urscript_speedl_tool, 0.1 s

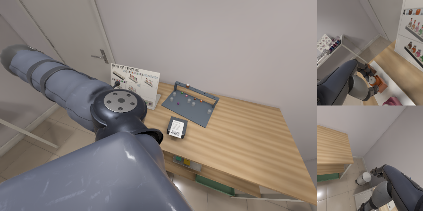R 469 200 -326, 0 100 0, 89 0 46, 96, tips 15 -12 123, 21 106 124, 4 106 125, -13 107 122, -28 104 102. L -375 612 501, -1 100 0, 92 0 -40, 22, tips 21 -27 124, 24 -68 126, 6 -61 124, -10 -43 56, -22 -42 51. Base. Head 63 51. Camera 725, 0 77 63, 100 0 0

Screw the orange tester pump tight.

speedl(in_tool([0.000, 0.000, 0.000, 0.00, 0.00, 0.00]), a=5) # right
rq_move(0) # right
set_thumb([0.000, 0.000, 0.000]) # right
set_index([0.000, 0.000, 0.000]) # right
set_middle([0.000, 0.000, 0.000]) # right
set_ring([0.000, 0.000, 0.000]) # right
set_little([0.000, 0.000, 0.000]) # right
speedl(in_tool([0.004, 0.000, -0.096, 0.00, 0.00, 0.00]), a=5) # left
rq_move(176) # left
set_thumb([-0.007, 0.025, 0.001]) # left
set_index([0.000, -0.027, 0.001]) # left
set_middle([0.000, -0.044, 0.005]) # left
set_ring([0.003, -0.001, 0.014]) # left
set_little([0.000, 0.000, 0.000]) # left
set_base([0.000, 0.000, 0.00])
set_head([0.00, 0.00])
